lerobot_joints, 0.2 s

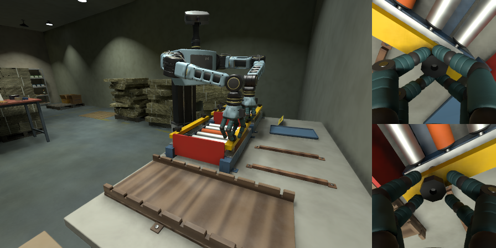R joints 80 31 -95 58 -92 77 119, 595 -239 123, -1 0 -100, 2 100 0, 31, tips 19 -23 131, 19 24 131, -19 23 131, -19 -23 131. L joints 88 21 -108 90 -93 70 -144, 469 50 119, 1 0 -100, -84 55 -1, 1, tips 22 5 127, 19 -12 129, -19 -5 128, -19 9 129. Torso joints 882. Base. Camera 1034 -791 379, -78 55 -28, 58 81 -3
{"right_j1.pos": 80.1, "right_j2.pos": 30.6, "right_j3.pos": -95.2, "right_j4.pos": 57.6, "right_j5.pos": -91.6, "right_j6.pos": 76.7, "right_j7.pos": 118.9, "right_grip.pos": 28, "right_thumb_x.pos": 18.6, "right_thumb_y.pos": -23.3, "right_thumb_z.pos": 131.2, "right_index_x.pos": 18.6, "right_index_y.pos": 23.8, "right_index_z.pos": 130.9, "right_middle_x.pos": -18.6, "right_middle_y.pos": 23.4, "right_middle_z.pos": 131.2, "right_ring_x.pos": -18.6, "right_ring_y.pos": -23.2, "right_ring_z.pos": 131.2, "left_j1.pos": 87.6, "left_j2.pos": 21.3, "left_j3.pos": -108.3, "left_j4.pos": 90.0, "left_j5.pos": -93.0, "left_j6.pos": 70.4, "left_j7.pos": -143.6, "left_grip.pos": 1, "left_thumb_x.pos": 22.2, "left_thumb_y.pos": 5.1, "left_thumb_z.pos": 127.2, "left_index_x.pos": 18.6, "left_index_y.pos": -12.0, "left_index_z.pos": 129.3, "left_middle_x.pos": -18.6, "left_middle_y.pos": -5.5, "left_middle_z.pos": 127.9, "left_ring_x.pos": -18.6, "left_ring_y.pos": 8.5, "left_ring_z.pos": 128.8, "t1.pos": 882.5, "forward.pos": 0.0, "left.pos": 0.0, "turn_left.pos": 0.0}

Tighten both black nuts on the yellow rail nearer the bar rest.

{"right_j1.pos": 80.1, "right_j2.pos": 30.8, "right_j3.pos": -95.2, "right_j4.pos": 58.1, "right_j5.pos": -91.6, "right_j6.pos": 76.7, "right_j7.pos": 119.1, "right_grip.pos": 27, "right_thumb_x.pos": 18.7, "right_thumb_y.pos": -23.8, "right_thumb_z.pos": 131.1, "right_index_x.pos": 18.6, "right_index_y.pos": 23.8, "right_index_z.pos": 130.9, "right_middle_x.pos": -18.6, "right_middle_y.pos": 23.3, "right_middle_z.pos": 131.2, "right_ring_x.pos": -18.6, "right_ring_y.pos": -23.6, "right_ring_z.pos": 131.1, "left_j1.pos": 87.8, "left_j2.pos": 21.5, "left_j3.pos": -108.2, "left_j4.pos": 90.4, "left_j5.pos": -92.7, "left_j6.pos": 70.8, "left_j7.pos": -143.8, "left_grip.pos": 0, "left_thumb_x.pos": 18.2, "left_thumb_y.pos": 11.7, "left_thumb_z.pos": 127.7, "left_index_x.pos": 18.6, "left_index_y.pos": -7.6, "left_index_z.pos": 125.8, "left_middle_x.pos": -18.6, "left_middle_y.pos": -7.0, "left_middle_z.pos": 125.9, "left_ring_x.pos": -18.6, "left_ring_y.pos": 6.6, "left_ring_z.pos": 125.8, "t1.pos": 882.5, "forward.pos": 0.1, "left.pos": 0.0, "turn_left.pos": 0.0}
